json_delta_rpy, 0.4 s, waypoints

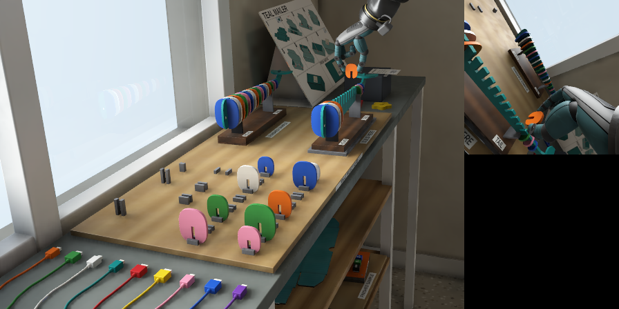R 533 -373 161, -1 -26 -97, 100 -1 0, 13, tips 13 22 104, 13 57 105, 5 37 53. Base. Camera 167 987 457, 43 -84 -34, -90 -43 -6

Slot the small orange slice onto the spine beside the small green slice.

{"arm": {"position": {"x": 0.6, "y": -29.2, "z": -21.8}, "rotation": {"roll": -0.3, "pitch": -0.3, "yaw": -0.1}, "grip": 0.00, "thumb": {"thumb_x": 0.6, "thumb_y": 14.6, "thumb_z": -3.9}, "index": {"index_x": 1.6, "index_y": -13.8, "index_z": -3.9}, "middle": {"middle_x": 0.0, "middle_y": 0.0, "middle_z": -0.1}}, "base": {"forward": -0.1, "left": -0.1, "turn_left": 0.0}}
